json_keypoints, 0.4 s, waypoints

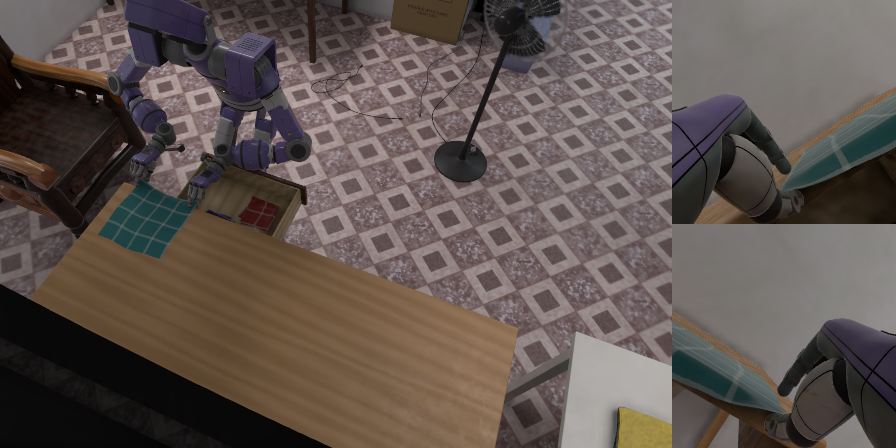R 461 -134 812, 77 1 -64, 64 0 77, 10, tips 15 29 124, 15 65 125, 6 44 74, -10 40 66. L 463 94 807, 77 0 -64, -64 1 -77, 9, tips 15 -29 124, 15 -63 126, 6 -43 74, -10 -40 66. Base. Camera 1109 913 2184, -48 -19 -86, -39 92 1
{"right": {"points": [369.3, -134.8, 889.2, 451.7, -133.8, 800.6, 470.9, -133.7, 823.6], "thumb": [15.2, 29.4, 124.0], "index": [15.4, 65.1, 125.4], "middle": [6.2, 43.6, 74.1], "ring": [-10.0, 40.5, 66.0]}, "left": {"points": [370.8, 94.1, 884.0, 453.2, 93.6, 795.5, 472.0, 93.4, 817.9], "thumb": [15.3, -29.0, 124.1], "index": [15.5, -62.9, 125.7], "middle": [6.2, -43.5, 74.1], "ring": [-9.9, -40.4, 66.1]}, "base": [0.0, 0.0, 0.000]}

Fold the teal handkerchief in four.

{"right": {"points": [365.8, -134.1, 889.4, 450.8, -133.9, 803.9, 464.8, -133.7, 820.6], "thumb": [15.2, 34.1, 124.0], "index": [16.5, 56.8, 125.5], "middle": [6.1, 44.0, 72.8], "ring": [-10.0, 40.5, 66.1]}, "left": {"points": [366.3, 94.1, 887.4, 450.3, 93.7, 801.1, 463.4, 93.5, 816.2], "thumb": [14.4, -35.2, 124.1], "index": [16.2, -53.1, 125.9], "middle": [6.6, -43.7, 73.7], "ring": [-9.9, -40.1, 66.1]}, "base": [-0.1, 0.2, 0.000]}
